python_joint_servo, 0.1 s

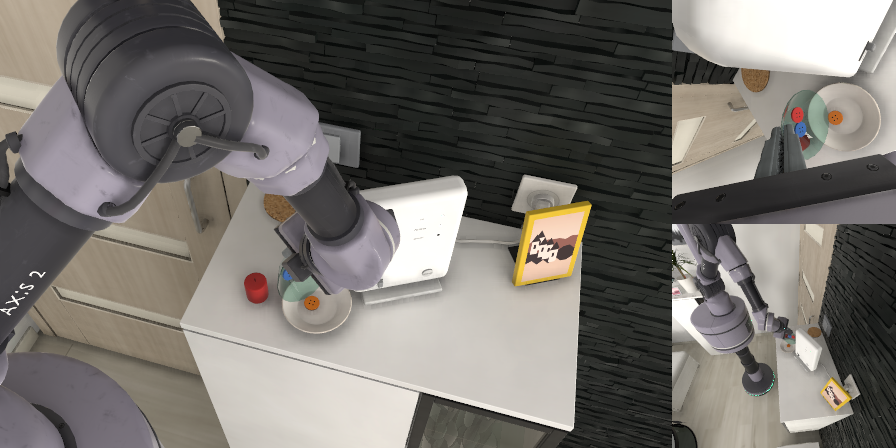R joints 44 43 115 49 50 -83, 437 -173 1255, 41 44 -80, -34 -74 -58, 4. Torso joints 512. Camera -47 -372 1988, 59 17 -79, 27 -96 0
arm.servo_j([0.766, 0.745, 2.001, 0.860, 0.872, -1.452])
arm.gripper.move(0.004)
torso.move(0.512)

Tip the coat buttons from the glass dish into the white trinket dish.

arm.servo_j([0.873, 0.829, 1.948, 0.835, 1.079, -1.626])
arm.gripper.move(0.000)
